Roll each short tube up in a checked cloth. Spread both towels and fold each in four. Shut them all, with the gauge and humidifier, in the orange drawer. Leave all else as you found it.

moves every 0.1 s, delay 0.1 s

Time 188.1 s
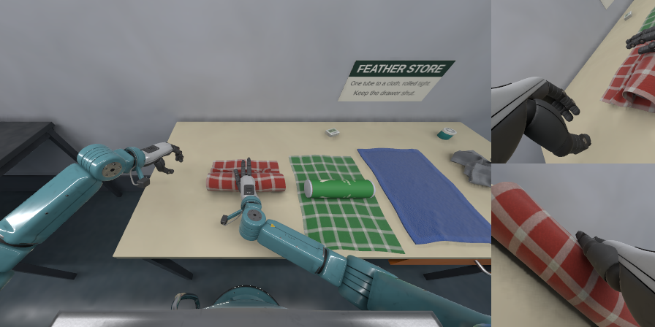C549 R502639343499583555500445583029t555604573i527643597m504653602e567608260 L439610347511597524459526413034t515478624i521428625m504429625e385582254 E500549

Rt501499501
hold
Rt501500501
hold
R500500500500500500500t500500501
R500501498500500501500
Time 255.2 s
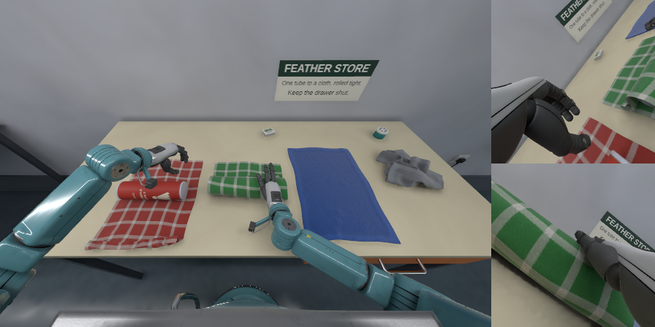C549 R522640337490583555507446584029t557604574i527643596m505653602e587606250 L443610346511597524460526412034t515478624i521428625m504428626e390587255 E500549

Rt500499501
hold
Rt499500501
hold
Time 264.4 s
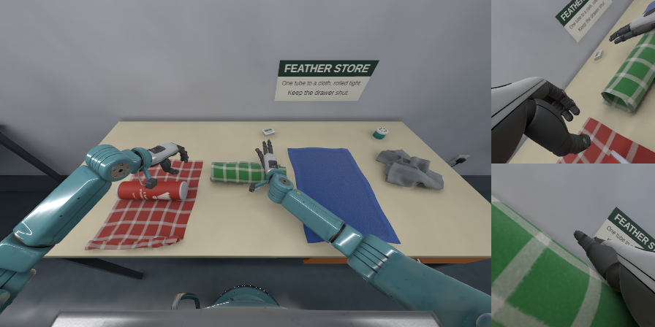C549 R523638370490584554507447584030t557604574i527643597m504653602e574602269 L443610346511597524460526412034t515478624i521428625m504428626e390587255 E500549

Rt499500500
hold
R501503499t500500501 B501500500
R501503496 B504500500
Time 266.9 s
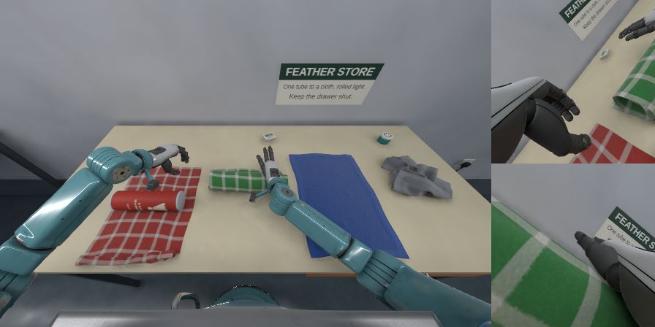C549 R523637360489584553507447585030t556604575i527643597m504653602e578605261 L445610345511596526462528412034t515478624i521428625m504428626e391589253 E500549

L525504483507487495500
L526504483508487495500
Rt499501500 L526504483509487495500
Rt498501500 L526505483509487495500
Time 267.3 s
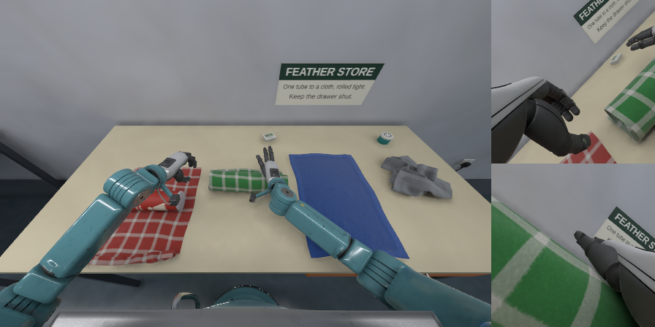C549 R523637360489584554507447584030t557603574i527643597m504653602e578605261 L455612339513592537480539410034t515478624i521428625m504428626e401600245 E500549

L525504484508487495500
L523503486507489495500
L519503488506491496500
Rt501500500 L513503491504493498500
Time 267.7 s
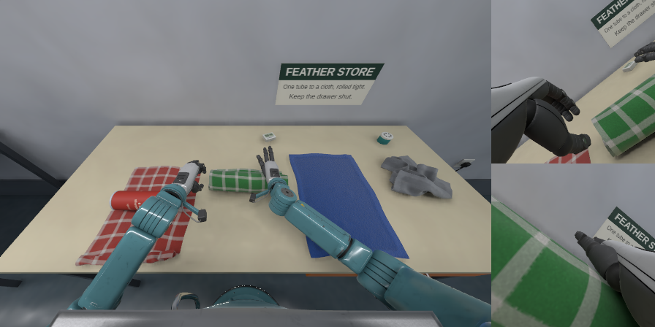C549 R523637360489584554507447584029t555604574i527643597m504653602e578605261 L465613333512586550499550414034t515478624i521428625m504428626e420610232 E500549

L508502495503496499500
L504501498
Rt499501500
Rt497501500
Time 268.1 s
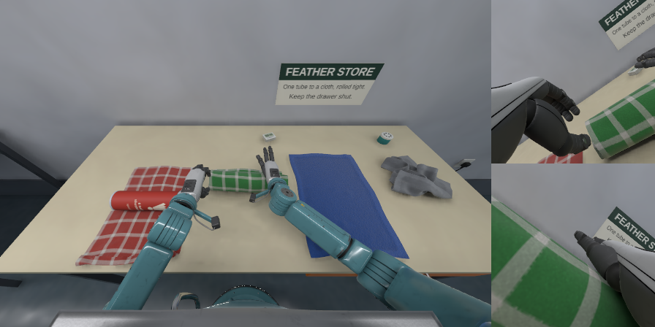C549 R523637360489584554507447584030t557604574i527643597m504653602e578605261 L469614330510583555507554416034t515478624i521428625m504428626e428612226 E500549

Rt499500500
Rt499500500 Lt503499500i500497500
Lt526486498i501485501m500489502
Rt501500500 Lt547466487i503456492m500462502
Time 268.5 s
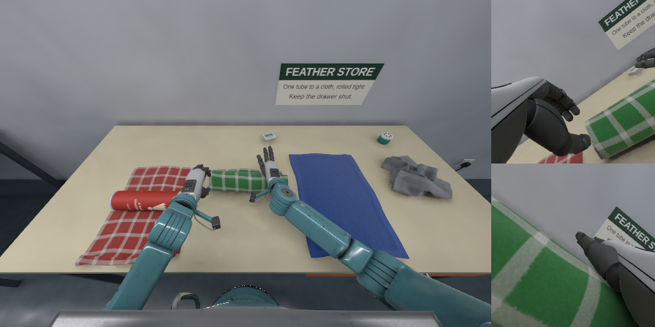C549 R523637360489584554507447584029t554604574i527643597m504653602e578605261 L469614330510583555506554416034t515478624i521428625m504428626e428612226 E500549

Lt547448470i505439477m500440492
Lt523440458m500440480
Lt493448461
Rt501500500 Lt486470478i501491492
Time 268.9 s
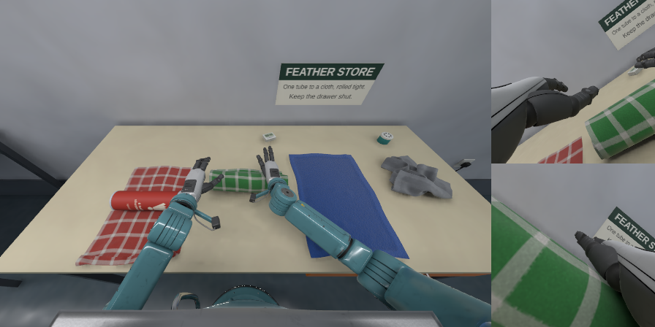C549 R523637360489584554507447584029t556604574i527643597m504653602e578605261 L469614330510583555506554416044t571427597i525368608m504368620e428612226 E500549

Lt490488491i501493493m501491491
Rt499500500 Lt494497499m501493492
Rt497501500 L502502500
L508506499t498499500e504501500
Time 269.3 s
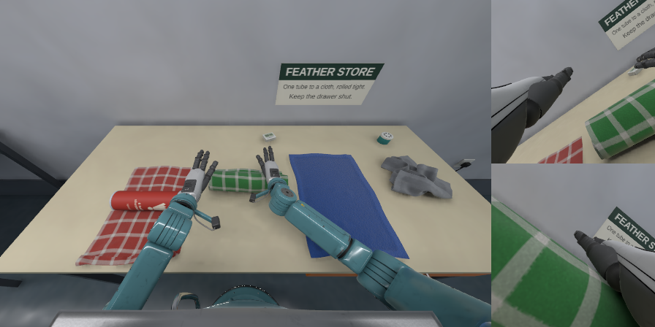C549 R523637360489584554507447584030t557603574i527643597m504653602e578605261 L469614330510583555506554416029t558397575i527357598m504349604e428612226 E500549

Rt499500500 L514512498e503501501
L518516498500499500500e503500503
Rt502499500 L520518498e502500505
L519519498t501500500e502500506
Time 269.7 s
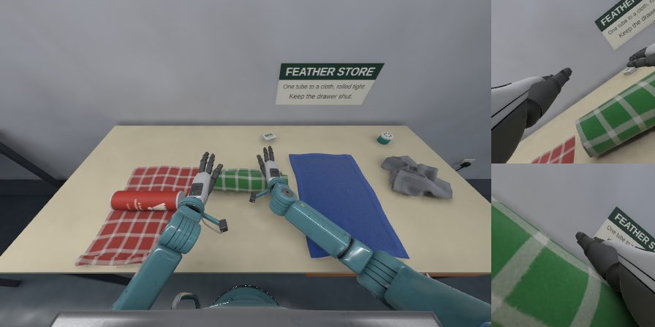C549 R523637359489584554507447584029t554604574i527643597m504653602e578605261 L474618330510583555507554416029t556396575i527357597m505347602e430612226 E500549

L516519498e500500506
L513517499t499500500e500500505
Rt501500500 L510517500t497499500e500500504
L508517500e497500506
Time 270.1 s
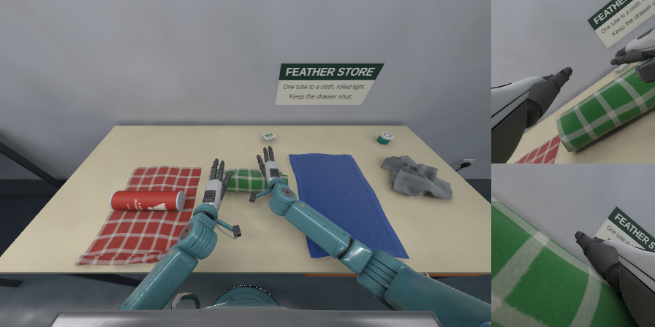C549 R523638360489584554507447584030t556604574i527643597m504653602e578605261 L481626329510583555507554416030t557397575i527357597m505347602e430612228 E500549

L505516500t499499500e495500506
L504515500t501500500e498500503
L503514500
Rt499500500 L502512499t499500500
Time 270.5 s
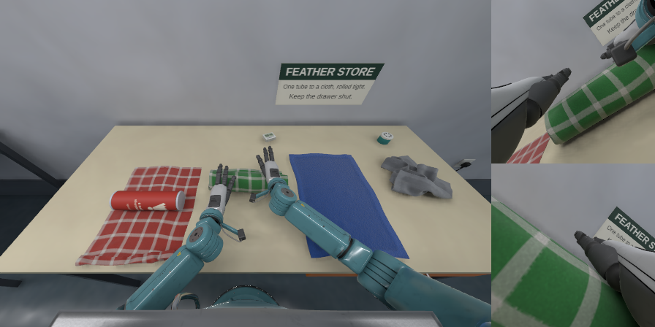C549 R523637359489584554507447584030t557604574i527643597m504653602e578605261 L484633329510583555507554416029t555396575i527357597m505347602e429612230 E500549

L501510499t500500499
L500507500t501500500
L500504501t501500500
hold
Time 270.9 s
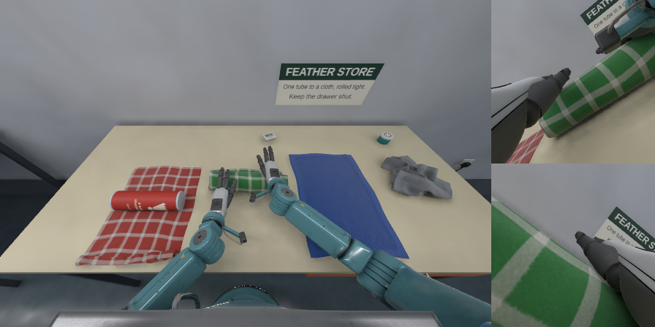C549 R523637360489584554507447584029t555604574i527643597m504653602e578605261 L485637329510583555507554416029t555396574i527357597m505347602e430612229 E500549

hold
L500500500t501500500
hold
L500501500
L500503500t499500500
L500504500
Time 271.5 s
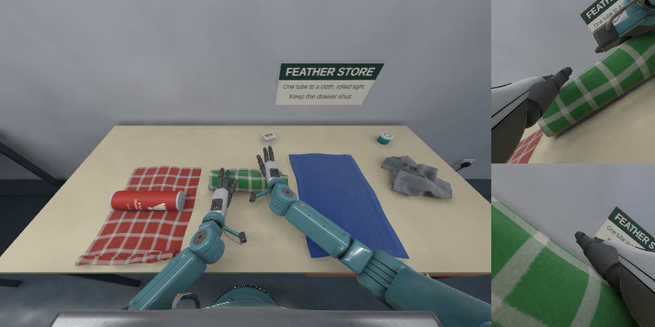C549 R523637360489584554507447584029t556604574i527643597m504653602e578605261 L485638329510583555507554416029t557397574i527357597m505347602e430612229 E500549

L500505500
L500505500
L500504500t499499500
L500503500
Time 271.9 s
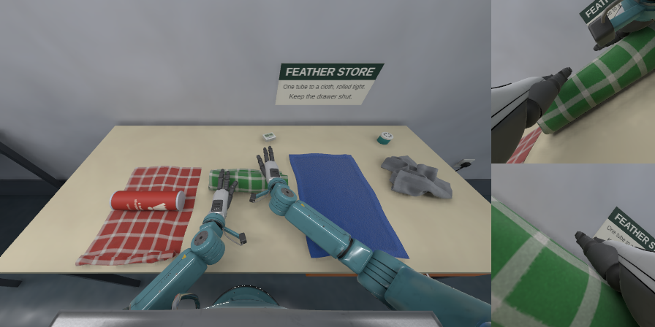C549 R523637360489584554507447584029t556604574i527643597m504653602e578605261 L485639329510583555507554416029t556396574i527357597m505347602e431612229 E500549

L500503500t501500500
L500504500t500500501
L500505500t501500500
L500505500m499501502
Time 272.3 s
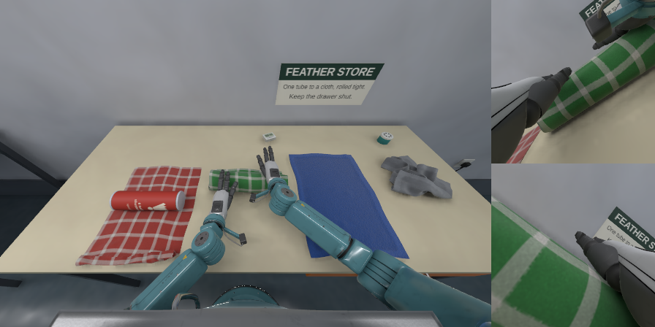C549 R523637360489584554507447584030t556604574i527643597m504653602e578605261 L485641329510583555507554416030t556396574i527356596m505346600e431613229 E500549

L500500500t499500500
Lt501500500i500502502
Lt499500500i500502502m500502503
Li500502501m500502503
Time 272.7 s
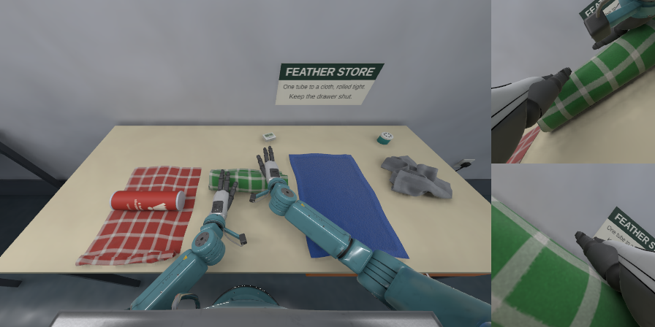C549 R523637360489584554507447584030t556604574i527643597m504653602e578605261 L485641329510583555507555417030t556396574i527356596m504346601e431613229 E500549

Rt499500500
Rt498501500
Rt498501500 Li500501502m499501501
R500499500t498501500 Li500501502
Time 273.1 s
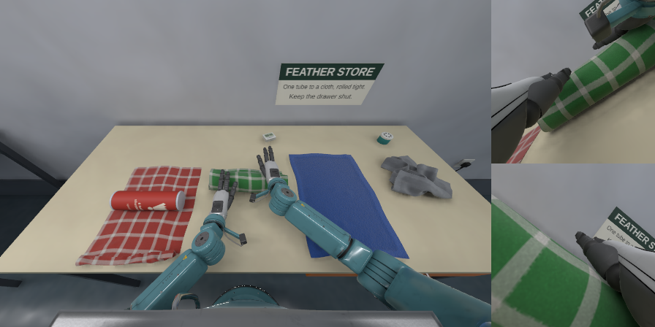C549 R523637360489584554507447584029t555604574i527643597m504653602e578605261 L485640329510583555507555417030t555396574i527357596m505345601e431613229 E500549

R500496500t498501500
R501493500 Lm500503503
R502489500t502500500
R503487499501500499500 Lm500504503
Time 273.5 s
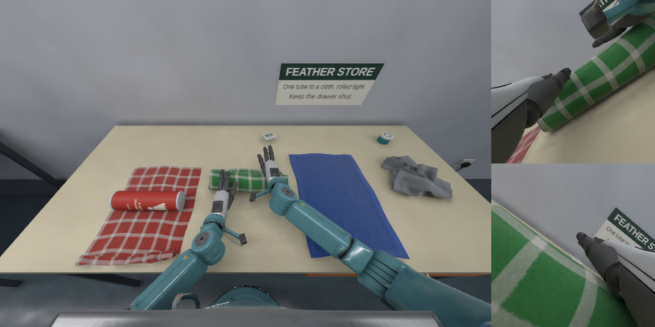C549 R523636359489584554507447584028t553605574i527643597m504653602e578605261 L485641329510583555507555417030t555396574i527356596m504346601e431613229 E500549

R506486497
R510487495t501499500
R516487492 L500501499
R522487489 Lm500503504
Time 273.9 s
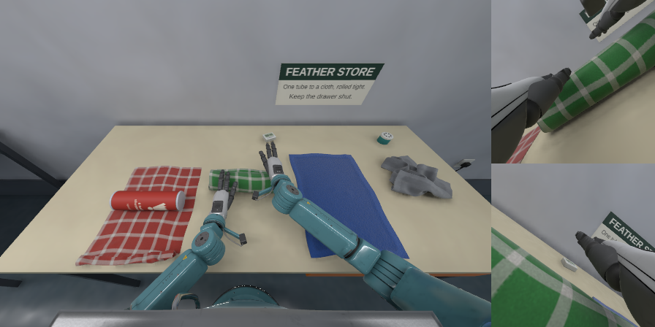C549 R525630358490583554507446584029t555604574i527643597m504653602e582604261 L485640329510583555507555417029t555396574i527357597m504347601e431613229 E500549

R529487486e532492488
R534488484e537489486
R536490483
R533491484
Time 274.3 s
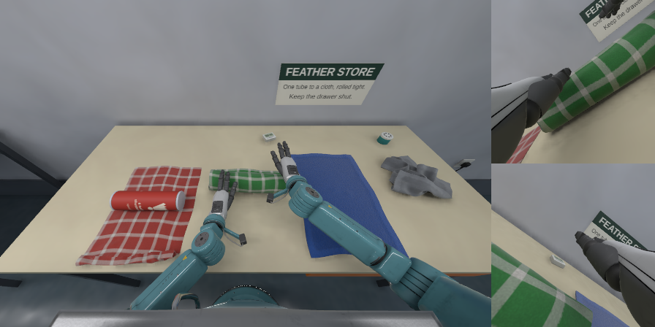C549 R537625352490583555507446584030t556604574i527643597m504653602e595601256 L485640329510583555507555417029t555396574i527357597m504347602e431613229 E500549

R526493488
R518496492 Lm500502503
R509499496
R503499499
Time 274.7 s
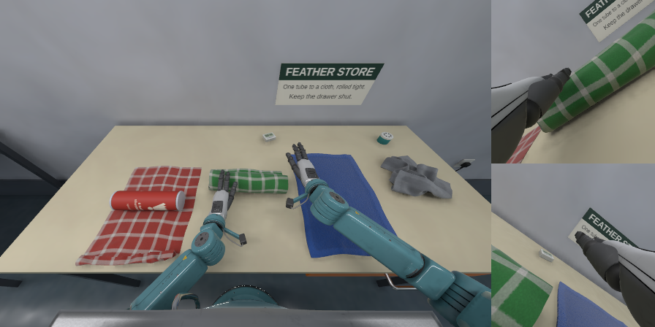C549 R549622347490583554507446584030t556604574i527643597m504653602e605597249 L485640329510583555507555417029t555396574i527357597m504347602e431613229 E500549

Li499501501
hold
L500502501
L500502504
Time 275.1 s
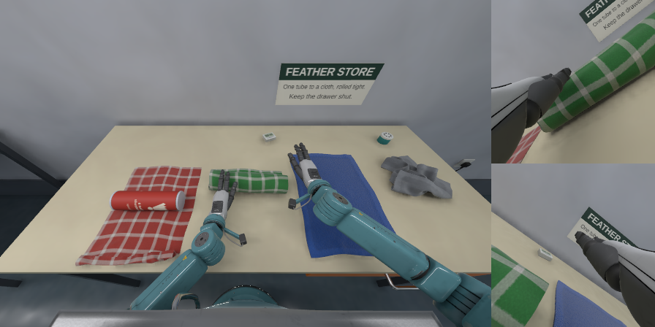C549 R549621347490583554507446584030t556604574i527643597m504653602e606597249 L485640329510583555507555417029t555396574i526357597m504346602e431613229 E500549

L501501508i500501501
L501501513m499503503
L501501516
L501501516
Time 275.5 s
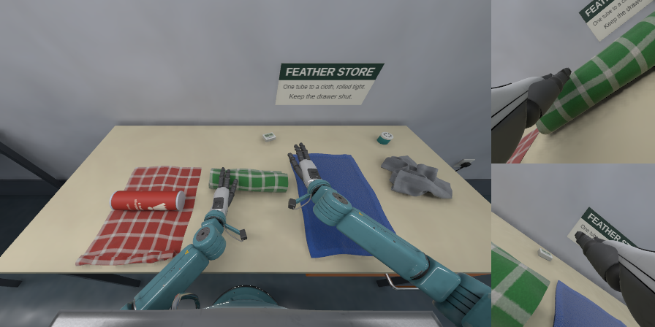C549 R549621347490583554507446584030t556604574i527643597m504653602e606597249 L485641333510583555507555417029t555396574i526357597m504347603e432613231 E500549

L501500515m500502502
L501500514
L501500513i500499499m500501501
L501500513
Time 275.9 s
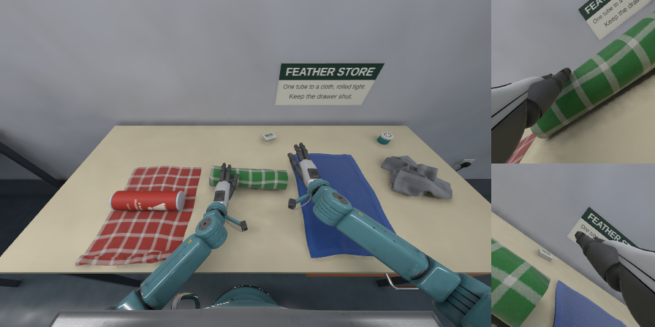C549 R549621347490583554507446584030t556604574i527643597m504653602e606597249 L485641339510583555507554416028t555396574i526358598m504349604e434613236 E500549

L501500513m500500499
L501500514m500498498
L501500514
L500501513
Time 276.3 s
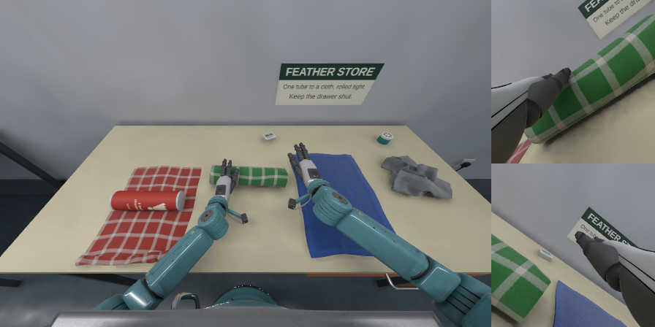C549 R549621347490583554507446584030t556604574i527643597m504653602e606597249 L486641345510583555507554416029t555396574i526357597m504347603e435612241 E500549

L500501513t500500501
L501500513
L501500513
L501501513
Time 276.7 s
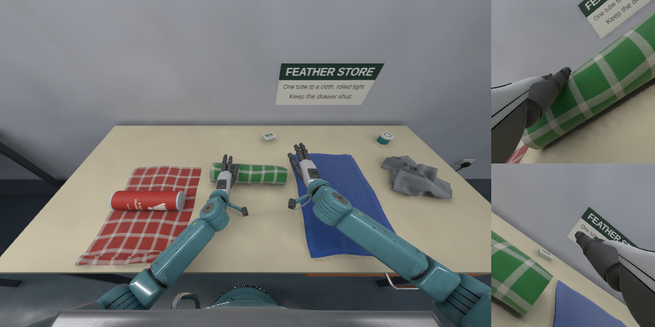C549 R549621347490583554507446584030t556604574i527643597m504653602e606597249 L486640350510583555507554416029t556396573i526357597m504347602e437612246 E500549

L500501514t501501502
L500501513
L500501513t499501502
L501501513
